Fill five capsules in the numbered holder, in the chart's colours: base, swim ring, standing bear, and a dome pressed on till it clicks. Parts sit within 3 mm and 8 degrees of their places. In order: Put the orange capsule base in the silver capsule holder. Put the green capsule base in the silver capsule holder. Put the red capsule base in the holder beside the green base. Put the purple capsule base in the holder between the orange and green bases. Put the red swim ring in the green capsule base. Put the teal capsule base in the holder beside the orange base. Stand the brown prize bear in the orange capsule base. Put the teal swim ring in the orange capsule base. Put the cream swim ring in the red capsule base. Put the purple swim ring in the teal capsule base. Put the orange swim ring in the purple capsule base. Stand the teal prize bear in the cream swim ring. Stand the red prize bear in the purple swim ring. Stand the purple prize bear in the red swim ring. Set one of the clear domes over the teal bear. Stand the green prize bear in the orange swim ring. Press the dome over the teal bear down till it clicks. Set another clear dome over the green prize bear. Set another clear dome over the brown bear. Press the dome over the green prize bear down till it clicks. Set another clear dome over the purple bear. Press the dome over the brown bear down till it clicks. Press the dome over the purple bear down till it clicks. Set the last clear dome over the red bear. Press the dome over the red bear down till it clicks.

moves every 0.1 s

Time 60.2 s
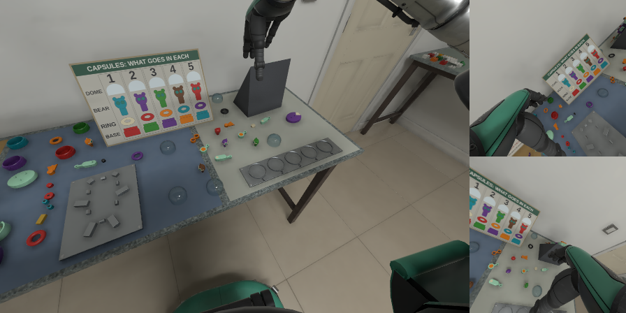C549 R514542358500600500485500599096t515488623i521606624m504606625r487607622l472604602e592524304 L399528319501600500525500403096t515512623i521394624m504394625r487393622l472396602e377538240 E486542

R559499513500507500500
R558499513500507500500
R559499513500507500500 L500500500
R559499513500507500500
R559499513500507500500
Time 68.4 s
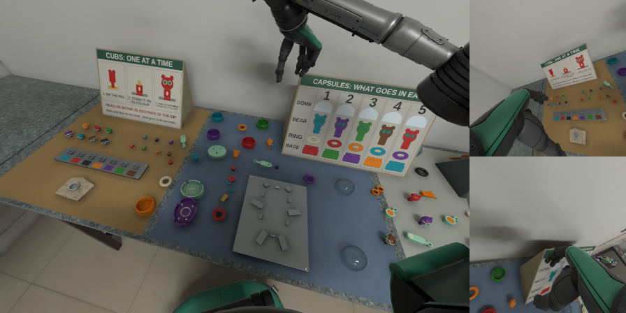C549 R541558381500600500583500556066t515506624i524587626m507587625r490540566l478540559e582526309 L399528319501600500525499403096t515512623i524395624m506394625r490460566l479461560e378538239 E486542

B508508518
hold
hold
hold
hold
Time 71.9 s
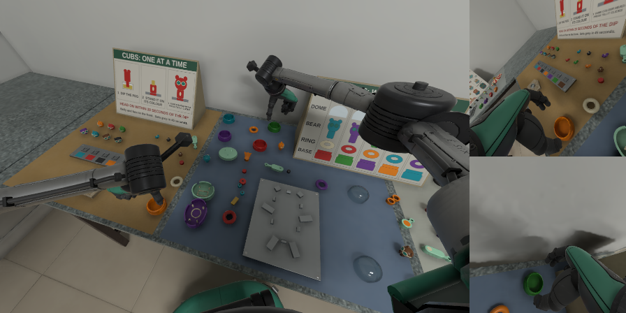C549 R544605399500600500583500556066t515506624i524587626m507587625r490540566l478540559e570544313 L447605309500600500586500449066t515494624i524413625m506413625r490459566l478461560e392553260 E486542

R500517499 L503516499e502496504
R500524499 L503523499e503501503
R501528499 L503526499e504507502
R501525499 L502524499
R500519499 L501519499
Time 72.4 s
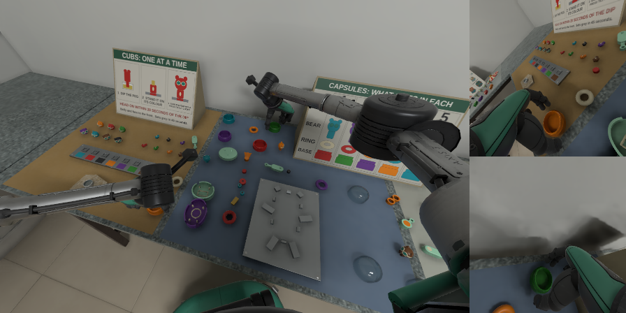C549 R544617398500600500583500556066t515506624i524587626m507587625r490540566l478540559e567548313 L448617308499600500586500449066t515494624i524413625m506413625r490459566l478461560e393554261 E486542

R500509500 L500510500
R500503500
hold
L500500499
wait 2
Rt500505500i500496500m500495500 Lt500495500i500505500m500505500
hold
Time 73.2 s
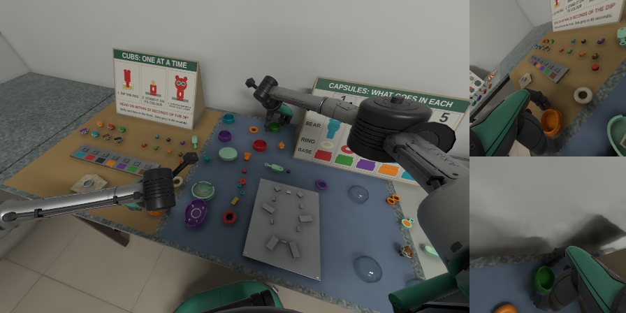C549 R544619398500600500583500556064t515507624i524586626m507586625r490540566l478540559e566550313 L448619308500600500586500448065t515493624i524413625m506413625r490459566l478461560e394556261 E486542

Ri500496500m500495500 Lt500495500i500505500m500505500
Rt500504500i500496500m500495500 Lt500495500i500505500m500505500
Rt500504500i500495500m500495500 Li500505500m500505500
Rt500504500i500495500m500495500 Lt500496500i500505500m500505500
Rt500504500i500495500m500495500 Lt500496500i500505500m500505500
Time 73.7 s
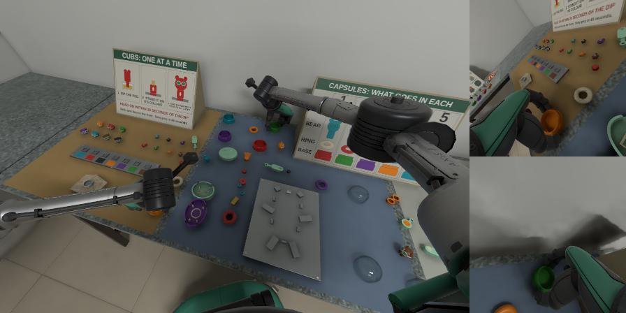C549 R544619399500600500583500556050t515513625i524579626m506578626r490540566l478540559e566550313 L448619308500600500586500448050t515487624i524422625m506422625r490459566l478461560e393556261 E486542

R500500499t500499500i500495500m500500499 Lt500501500i500502500m501500500
Rt499500500i500499500m500499500 Lt500496500m500501500r500500499
Rt500505499i500498499m500498499r500501499 Lt500493499i500502499m500502499r500500497l501500497
Rt500509499m500496499r500500497l501500498
Rm500496499 Lt500493499i499504499m500504499r500500497
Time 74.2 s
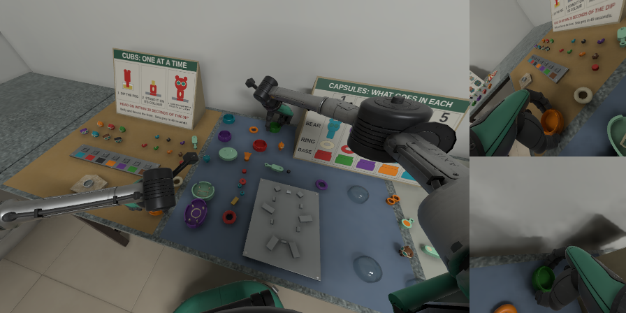C549 R544619398500600500583500556049t515513624i524577625m506577625r490540565l479540558e567550313 L448619308500600500586500449049t515486624i524422625m506422625r490460563l479461557e393556261 E486542

R500494500i499497500r500500497l501500497 Li499504500r500500497l500500498
R500484500r500500497 Ll500500498
R499470498r500500497l500500498 Lr500500497l500500498
R497457493
R495457487500496500500r500501497l500500498 Lt501493500r500499498l500499498
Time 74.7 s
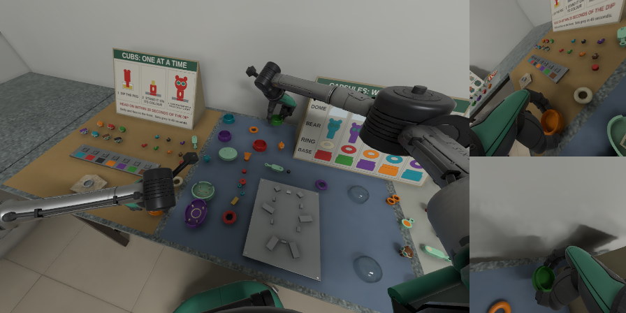C549 R543606397500600500583500556049t515513624i523577625m506577625r490540561l479540555e570545313 L448619308500600500586500448048t515486624i524423625m506422625r490460560l479461554e393556261 E486542

R493470482500490500500
R491486475499485500500
R489495469499482500500r499501499l500501499
R486498465500480500500 L500495500
R485499463500479500500 L500486500
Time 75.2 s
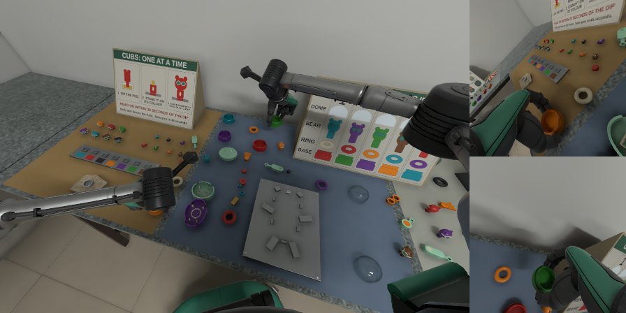C549 R538600382500600501563499578049t515513624i523577625m506577625r490541559l478541553e586541308 L448618308500600500586500449048t515486625i524423625m506422625r490459559l479460553e393556261 E486542

R485500462499480500500 L500472501e497487503
R485500462499480500500 L502458504e498471509
R485500462499480500500 L504457511500503499500e501461513
R486500463500480500500 L508467519500508499500e503467512
R486501462499480500500 L510483527499513500500e505481510
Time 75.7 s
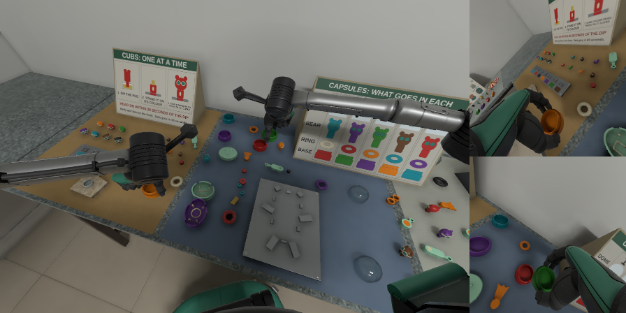C549 R531600363501600501532499595049t515513624i523577625m506577625r490541559l478541553e597540301 L450601314500600500582500443048t515486625i524423625m506422625r490459559l479460553e393542265 E486542

R485500462499480501500 L512492534500517500500e507490509
R485500463499480500500 L513497538500519500500e508493509
R485501463500480500500 L514499540500520500500
R485500463500480500500 L515499541501520500500
R486500463499480500500 L515500542501519500500
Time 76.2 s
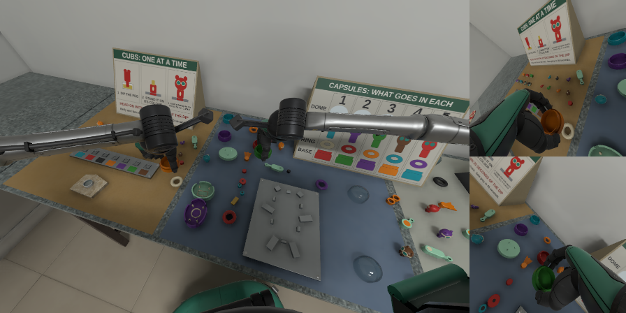C549 R523600344500600501497499600049t515513624i523577625m506577625r490541559l478541553e605540295 L457599333500600499559500419048t515486625i524423625m506422625r490459559l479460553e398539270 E486542

R488500467499483500500 L514500542501519500500
R490500475499487500500 L514500541501519499500
R494500485500492500500 L512500535501517499500
R497499493500496501500 L510500527501513500500
L506500516501508500500
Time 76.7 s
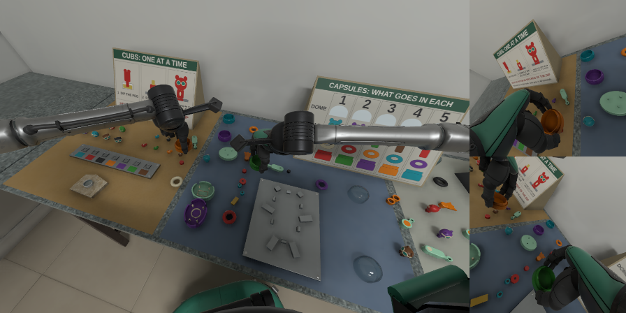C549 R520600335500600500480500598049t515513624i523577625m506577625r490541559l478541553e608540291 L463599350500600499536499407048t515486625i524423625m506422625r490459559l479460553e404539275 E486542

L503500507
hold
hold
hold
B500500497
B499498489
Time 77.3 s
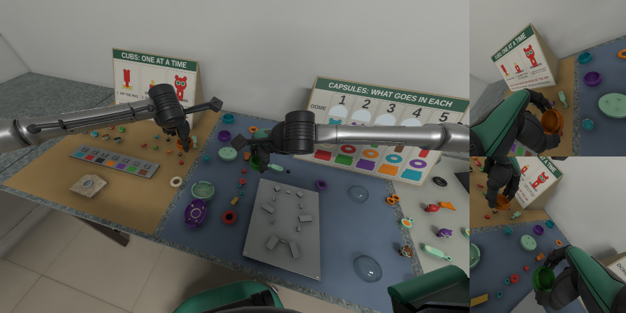C549 R520600335500600500481500598049t515514624i523577625m506577625r490541559l478541553e608539292 L464599352500600500533500406048t515486625i524423625m506422625r490459559l479460553e404540275 E486542

R500500500 L500500500 B498496477
B497494464
B495492453
B494490442
B493489434
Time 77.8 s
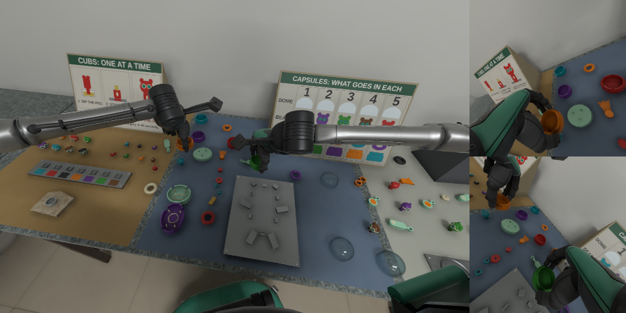C549 R520600335500600500481500598049t515514624i523577625m506577625r490541559l478541553e606540294 L464600352500600500533500406048t515486625i524423625m506422625r490459559l479460553e402540273 E486542

B493488426
B492488421
B492487418
B492487417
B492486418
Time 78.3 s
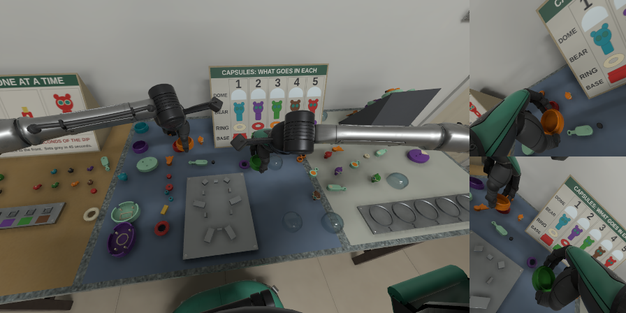C549 R520600335500600500481500598049t515514624i523577625m506577625r490541559l478541553e605540294 L464600352500600500533500406048t515486625i524423625m506422625r490459559l479460553e402540272 E486542

B492487421
B492488427
B493490434
B494491442
B496492452
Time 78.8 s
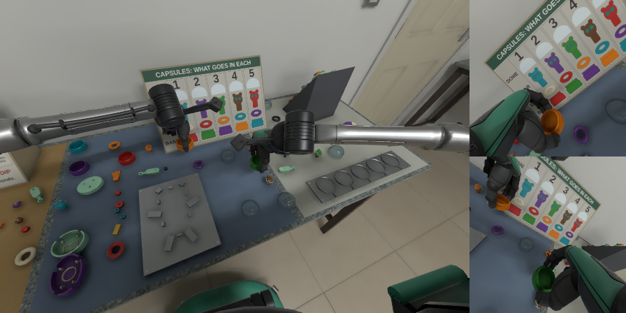C549 R520600335500600500481500598049t515514624i523577625m506577625r490541559l478541553e606540293 L464599352500600500533500406048t515486625i524423625m506422625r490459559l479460553e403540274 E486542

B497494464
B498496477
R499500500500500499500 B499498489
B500498492
R499499500 B501497485
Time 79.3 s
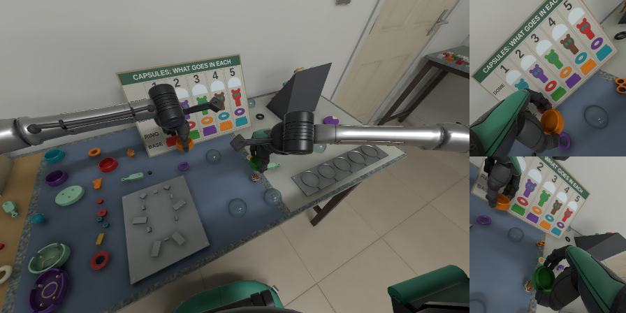C549 R520600335500600500480500598049t515514624i523577625m506577625r490541559l478541553e608540292 L464600352500600500533500406048t515486625i524423625m506422625r490459559l479460553e404540275 E486542

B501495472
B502493459
B502490448
Rt501507500i500497500r500501499 B503488438
B503487431
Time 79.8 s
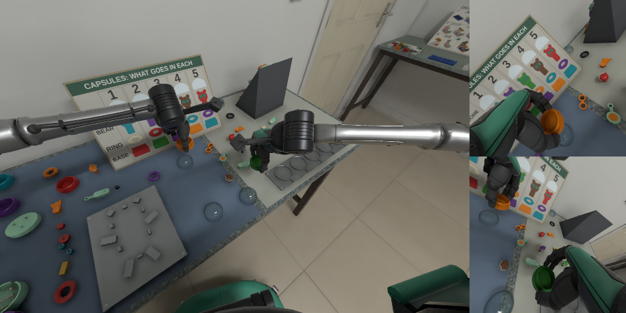C549 R520600335500600500481500598049t515514624i524577625m506577625r490542558l478541553e605540294 L464600352500600500533500406048t515486625i524423625m506422625r490459559l479460553e402540272 E486542

B503486424
B503485420
B503484417
B503484417
B502485418
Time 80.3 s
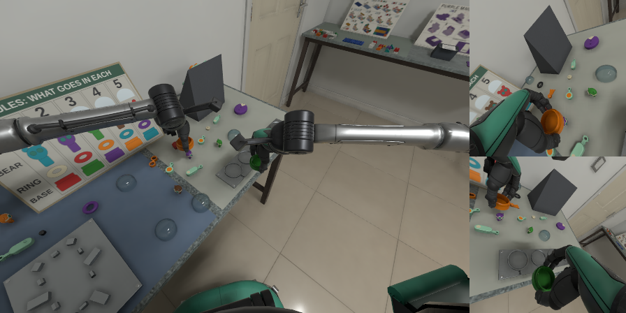C549 R520600335500600500481500598049t516514625i524577626m506577625r490542558l478541553e605539294 L464600352500600500533500406048t515486625i524423625m506422625r490459559l479460553e402540272 E486542

B502486423
B502487429
B503488437
B503490446
B502492457
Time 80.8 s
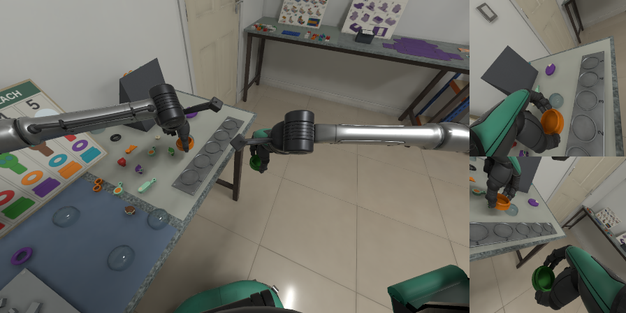C549 R520600335500600500480500598049t516514625i524577626m506577625r490542558l478541553e606539293 L464600352500600500533500406048t515486625i524423625m506422625r490459559l479460553e403540273 E486542

B501494469
B501497481
hold
hold
hold
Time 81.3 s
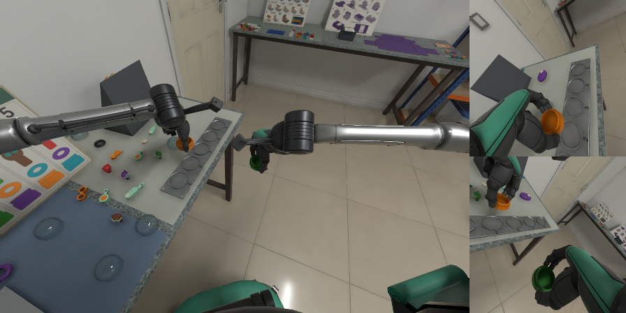C549 R520600335500600500480500598049t516514625i524577626m506577625r490542558l478541553e608540291 L464600352500600500533500406048t515486625i524423625m506422625r490459559l479460553e405540275 E486542

hold
hold
L505499509
L510500521
L517500536t499493499i500503500r499499499
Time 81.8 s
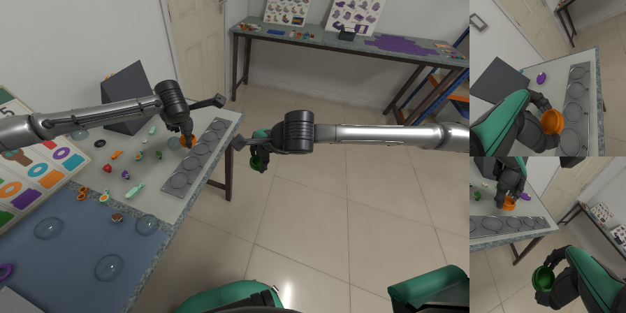C549 R520600335500600500481500598049t516514625i524577626m506577625r490542558l478541553e608540292 L466600356500600500533500406048t515486625i524423625m506422625r490459559l479460553e408540277 E486542

L522501546
L525503551
L525508550
L520509541
L514509528
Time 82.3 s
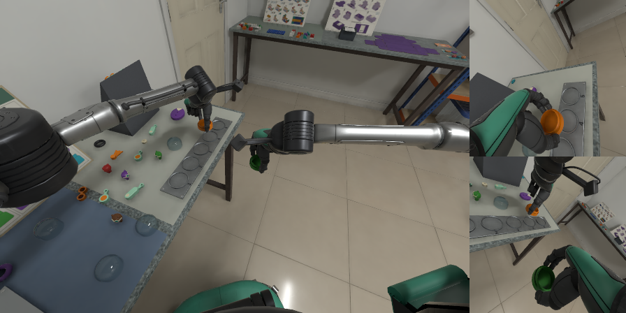C549 R520600335500600500481500598049t516514625i524577626m506577625r490542558l478541553e608539291 L477603380500600499533499406048t514486624i524423626m506422625r490458558l478459553e433543287 E486542

L506505515
Lt501493500
hold
hold
L502507500
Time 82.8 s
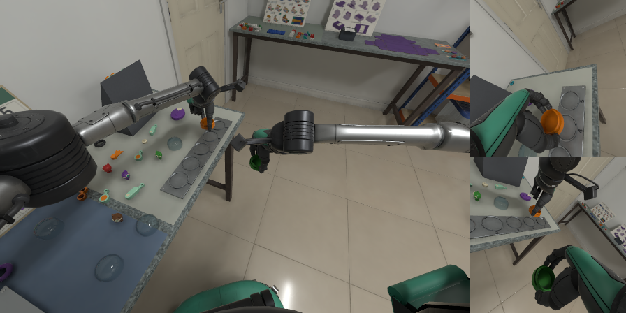C549 R520600335500600500480500598049t516514625i524577626m506577625r490542558l478541553e608540292 L478604383500600500533500406048t515486625i524423626m506422625r490458558l478459553e440544288 E486542

L503515499
L504522499e508507499
L503523500
L503520500
Rt499507499 L502515499
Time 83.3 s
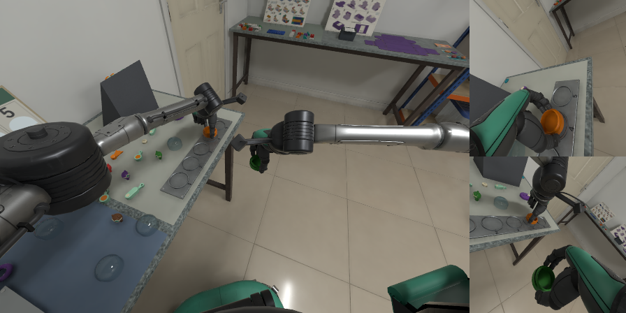C549 R520600335500600500481500598049t516514625i524577626m506577625r490542558l478541553e608540291 L480614383500600500533500406048t515486625i524423626m506422625r490458558l478459553e444548287 E486542

L500510499
L500509499
L500506500t502493499
hold
hold
Lt501495500i500502500m500502500
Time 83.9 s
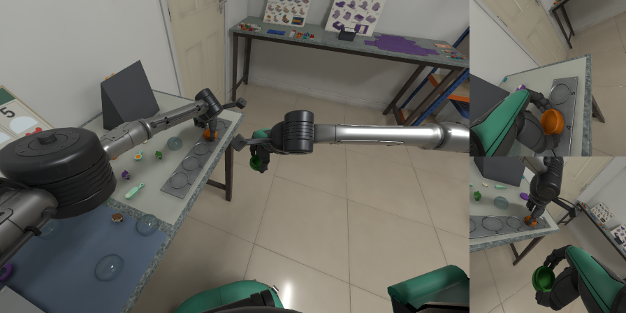C549 R520600335500600500481500598049t515514624i524577626m506577625r490542558l478541553e608540292 L480617383500600500533500406049t515486624i524423626m506422625r490458558l478459553e445550287 E486542

Lt500498500i500501500m500501500
Lt500501500i500499500m500499500
Lt500501500m500498500
Lt500502500i500498500m500498500
Lt500503500i500497500m500497500
Rt501507500 Lt500505500i500493500m500493500r500500501l500500501
Li500493500m500491500r500502503l500500502
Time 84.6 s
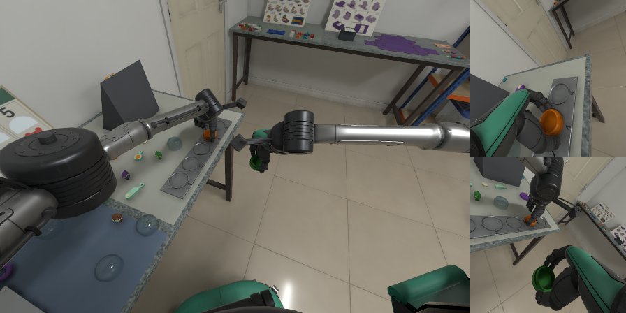C549 R520600335500600500481500598049t515514624i524577626m506577625r490542558l478541553e608540292 L480617382500600500533500406056t515490624i524419626m506419625r490458558l478459553e445550287 E486542

Lm500495500r501502504
Lr501502504
L500498500r500501503l500500502
L500489500
R498500500 L499478500r500500502
